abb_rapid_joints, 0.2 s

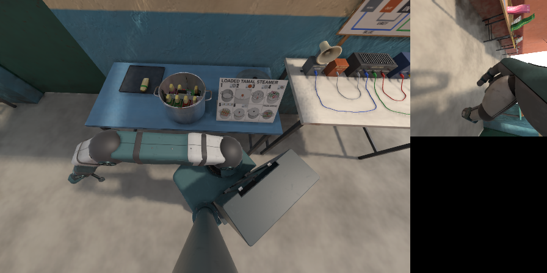R joints -56 69 70 -5 -44, 485 604 102, 50 0 -86, 1 100 0, 37, tips 15 11 124, 15 83 126, 6 44 74. Torso joints 721. Base. Head -36 66. Camera -12 138 890, 33 -24 -91, -59 -81 0
MoveAbsJ [-55.9,69.1,69.5,-5.2,-43.8], vmax, fine, tool0;
g_MoveTo 36.7;
Set_thumb [15.0,11.4,124.3];
Set_index [14.7,82.7,125.7];
Set_middle [6.4,43.6,73.9];
Set_torso [721.1];
Set_base [0.0,0.0,0.0];
Set_head [-36.1,65.9];

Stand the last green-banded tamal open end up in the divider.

MoveAbsJ [-55.7,69.2,69.5,-5.2,-43.8], vmax, fine, tool0;
g_MoveTo 36.5;
Set_index [14.7,82.9,125.7];
Set_middle [6.5,43.6,73.6];
Set_base [0.0,0.0,-6.1];
Set_head [-36.0,65.9];
